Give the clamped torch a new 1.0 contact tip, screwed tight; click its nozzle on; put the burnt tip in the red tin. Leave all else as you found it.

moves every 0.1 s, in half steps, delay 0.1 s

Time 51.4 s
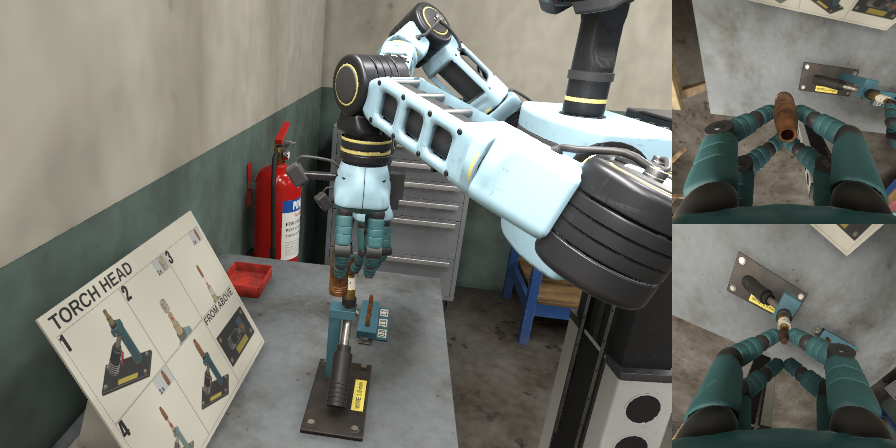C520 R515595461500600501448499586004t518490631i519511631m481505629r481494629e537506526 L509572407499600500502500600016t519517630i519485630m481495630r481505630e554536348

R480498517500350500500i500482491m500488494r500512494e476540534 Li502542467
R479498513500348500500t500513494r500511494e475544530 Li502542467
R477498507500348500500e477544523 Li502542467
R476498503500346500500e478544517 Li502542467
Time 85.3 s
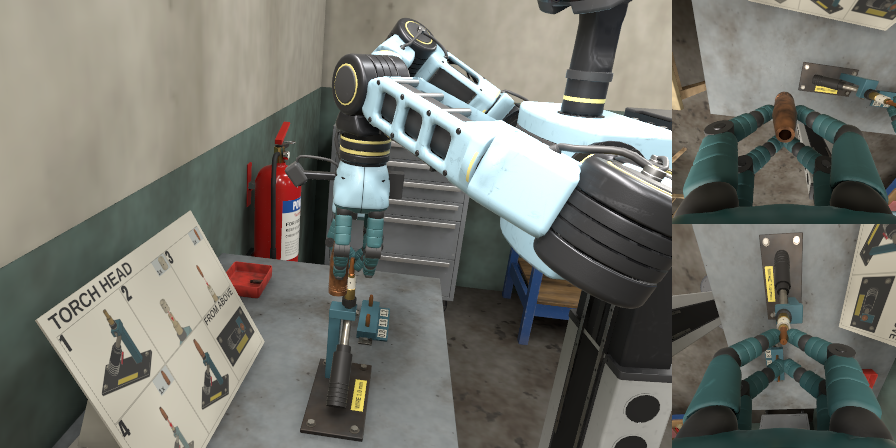C520 R512595463500600500404500527003t519490629i519509630m481505628r481495628e534510531 L508572407499600500502500600016t518517629i519485630m481495630r481505630e555536348

R521498484500654500500e527460458 Li501542467
R515498484500636500500e523468459 Li501542467
R511498488500592500500e516480470 Li501542467
Re508490485 Li501542467
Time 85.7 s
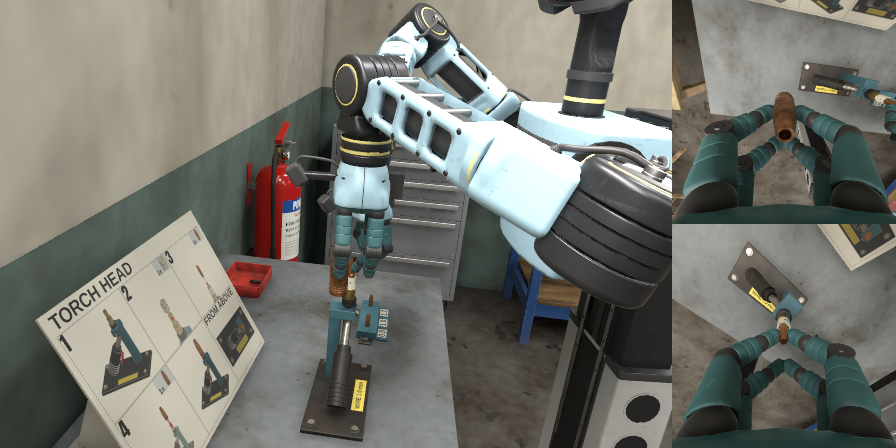C520 R515595461500600500458500591003t519490629i519509630m481505628r481495628e539503523 L509572407499600500502500600016t518517629i519485630m481495630r481505630e555536348

Li501542467
Li501542467
Rt500520489i500467478m500475483r500525483 Li501542467
Rt500514494i500476487m500483490r500517490 Li501542467
R501496502500502500500t500506497i500489495m500492496r500508496 Li501542467
Rt500499500i500501500m500501500r500499500 Li501542467
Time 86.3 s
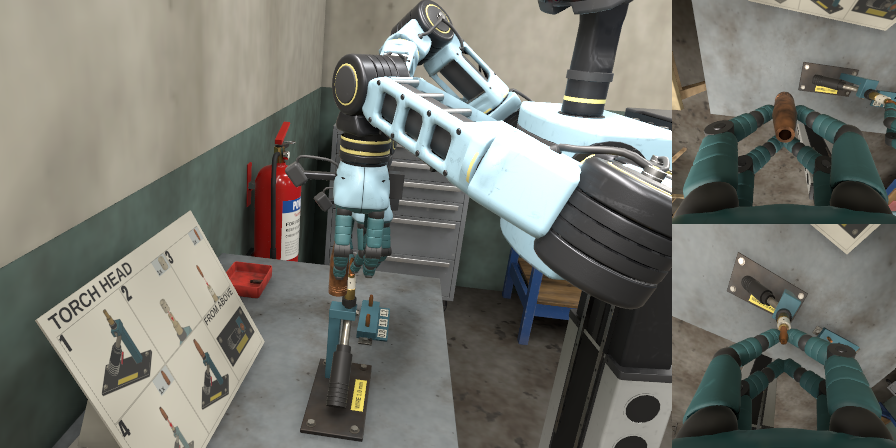C520 R515595460500600500464500593004t519490630i519510630m481505628r481495628e540502523 L508572407499600500502500600016t518517629i519484630m481495630r481505630e555536348

R500496506500466500500t500498500i500502500m500502500r500498500 Li501542467
R496498514498416501500t500496500i500504500m500504500r500496500e482522529 Li501542467
R490498519498374501500t500494500i500507500m500508501r500493501e475534541 Li501542467
R485498519498354501500t500494501i500507500m500509502r500491502e473542542 Li501542467
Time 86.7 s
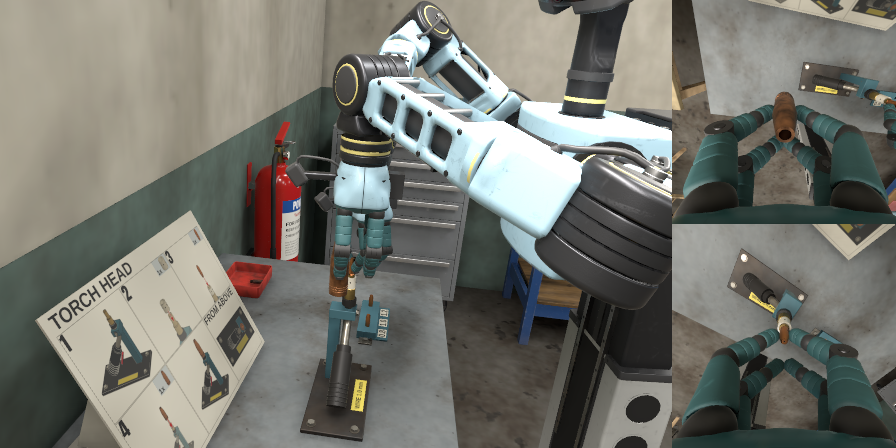C520 R515595461500600500444500583011t519487630i519514631m481508628r481492628e538505526 L509572407499600500502500600016t518517629i519484630m481495630r481505630e555536348

R480500517500348500500i500505500m500508502r500492502e472546538 Li501542467
R478500511500348500500i500502500m500506502r500494502e472548529 Li501542467
R478500506500348500500r500496501e474546522 Li501542467
R477500501500348500500e476546515 Li501542467
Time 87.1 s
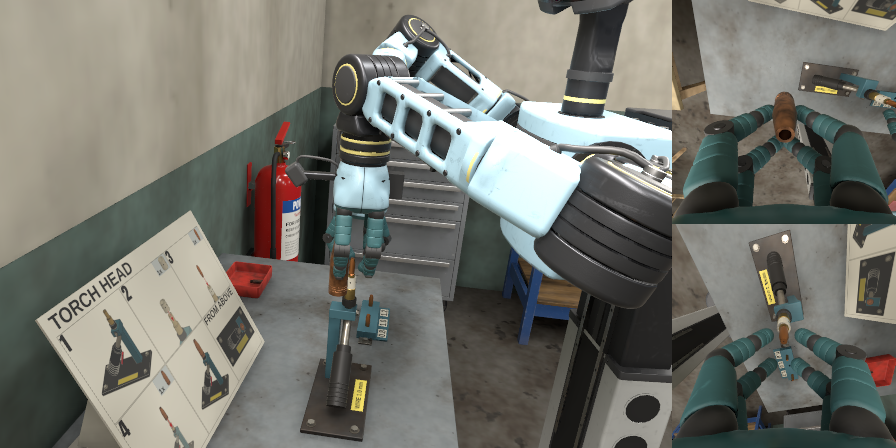C520 R512595463500600500403500525021t519482631i519519631m481516630r481484630e535510530 L508572407499600500502500600016t518517629i519484630m481495630r481505630e555536348

R479500497500348500500t500499500e478544508 Lt500473486i501542467
R481500490500346500500m500501500e480542501 Li501542467
R484500488498346501500e480540496 Li501542467
R487500482498346501500e482536492 Li501542467
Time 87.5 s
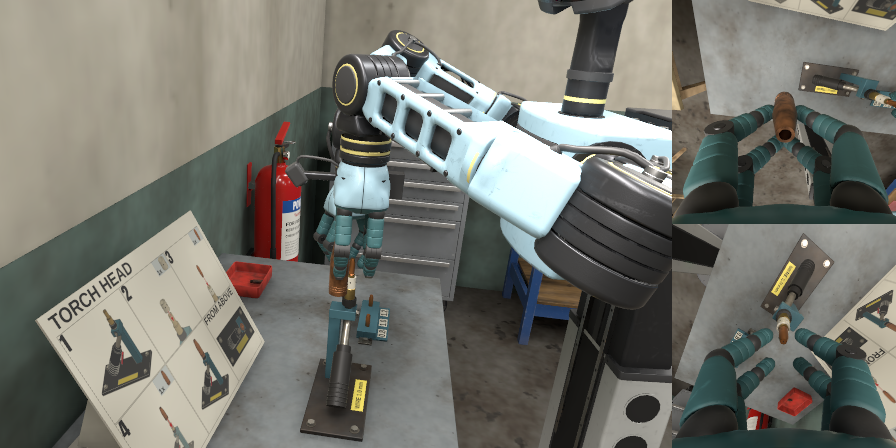C520 R508595462500600500423500437022t519481631i519519631m481518631r481482631e530518532 L508572407499600500502500600016t518517630i519485630m481495630r481505630e555536348

R491500481498348501500e484534488 Li501542467
R497498479500348500500e485532486 Li501542467
R502500477500348500500e487532485 Li501542467
R507500478500346500500e490526485
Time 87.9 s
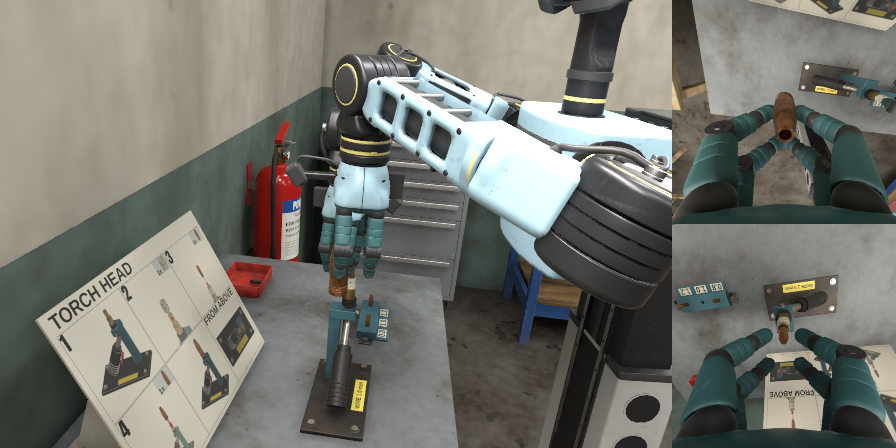C520 R506595459500600500495500400022t519481631i519519631m481519631r481481631e528523530 L508572407499600500502500600016t518517630i519485630m481495630r481505630e555536348

R511500480498346501500
R515498481498346501500
R519498486498348501500e493522495
R522498489498348501500e493520495
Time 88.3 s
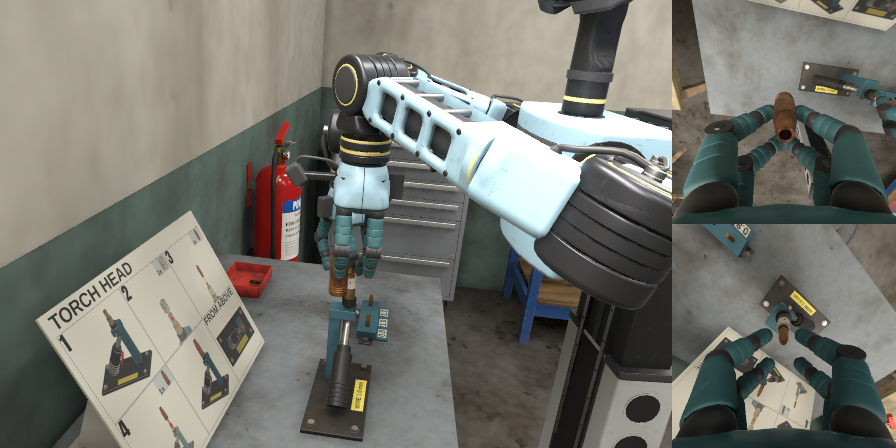C520 R507595456500600500564500423022t519481631i519519631m481519631r481481631e527526529 L508572407499600500502500600016t518517630i519485630m481495630r481505630e555536348

R524500495498348501500e496514498
R527500498498348501500t500503500i500497500m500497500r500503500
R527500503500346500500t500505500i500496500m500495500r500504500
R526498509500346500500i500496500e496518511
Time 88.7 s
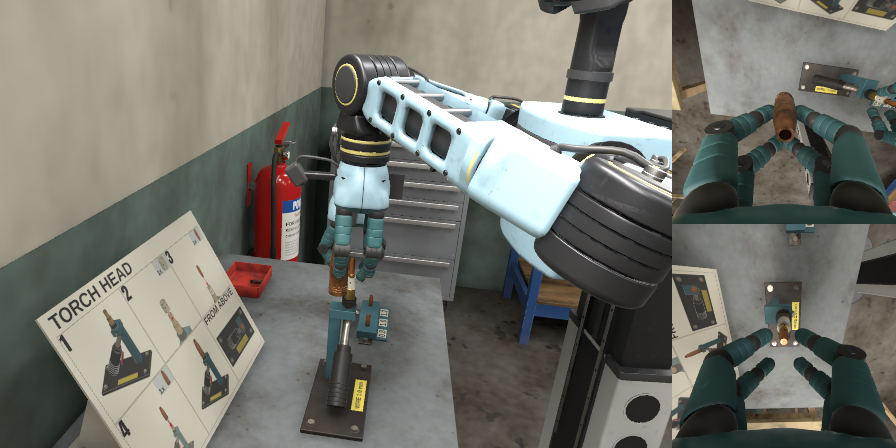C520 R511595454500600500600500506020t519482631i519518631m481518631r481482631e526530529 L508572407499600500502500600016t518517630i519485630m481495630r481505630e555536348

R525500513500346500500t500505500i500496500m500495500r500504500e498516515
R521500518498350501500t500505500i500496500m500495500r500504500e499514517
R516500515498386501500t500505500i500496500m500495500r500504500
Ri500496500r500504500
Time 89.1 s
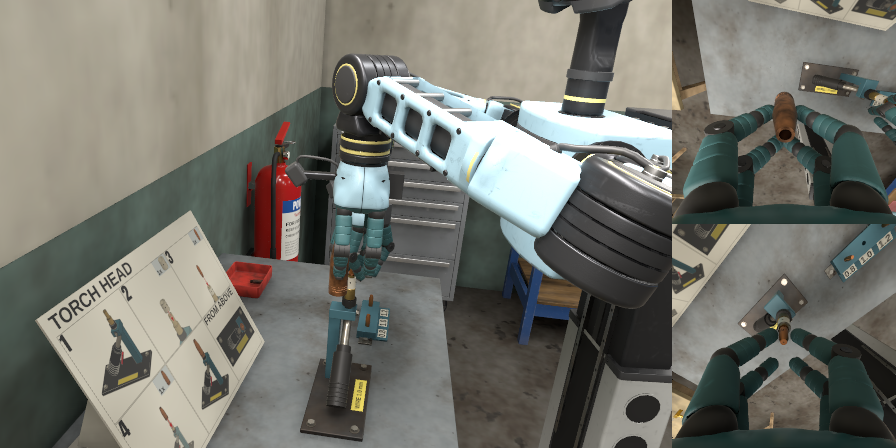C520 R514595455500600500570500571010t519487631i519514631m481513631r481486631e526532531 L508572407499600500502500600016t518517630i519485630m481495630r481505630e555536348

R503498500500508500500t500505498i500494498m500494498r500506498
R496500493500574500500t500512494i500482491m500483491r500517492
R489500488500620500500t500518490i500474485m500475485r500524486e500488479
R485498489500642500500t500516491i500476486m500480487r500520488e501484480
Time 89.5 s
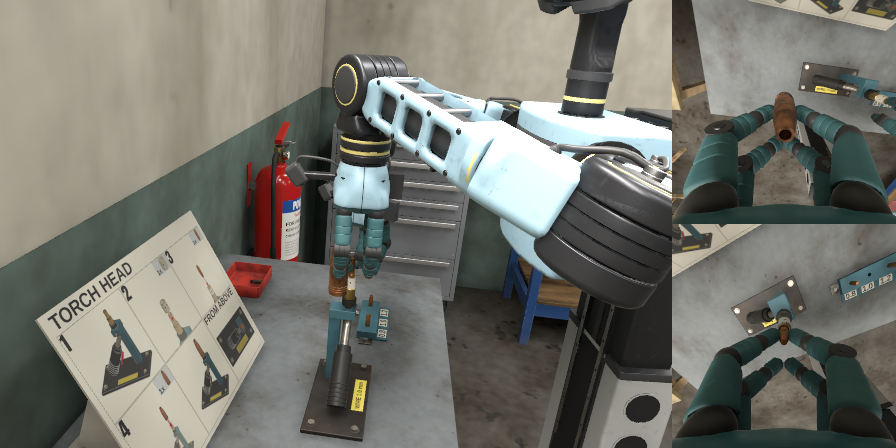C520 R514595456500600500566500575005t519490631i519511630m481505629r481494629e526532531 L508572407499600500502500600016t518517630i519485630m481495630r481505630e555536348

R481498493500650500500t500517492i500474486m500479488r500521488e503480482
R479498497500652500500t500518491i500472484m500478486r500522486e502484485
R479498503500654500500t500520490i500471483m500476485r500524485e504482489
R480498507500654500500e503484495
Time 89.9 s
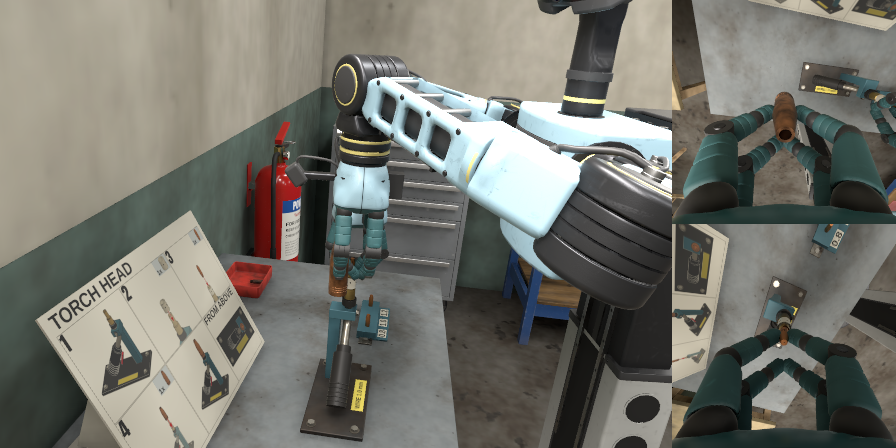C520 R511595454500600500600500504004t519490630i519510630m481505628r481494628e526529529 L508572407499600500502500600016t518517630i519485630m481495630r481505630e555536348

R481498511500654500500e504484499
R482498516500654500500t500519490i500472483m500477485r500522486e504484502
R486498520500654500500t500518491i500473484m500478486e507482508
R490498522500652500500e508480509
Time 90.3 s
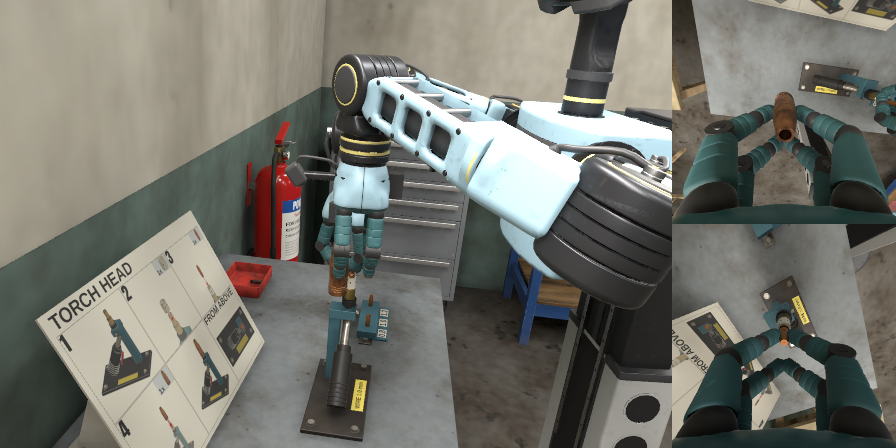C520 R508595455500600500577500436003t519490630i519510630m481504628r481494628e527527529 L508572407499600500502500600016t518517630i519485630m481495630r481505630e555536348

R495498525500652500500e509476511
R500498527500652500500e511474512
R504498526500654500500r500521487e511474512
R510498526500654500500e512472511
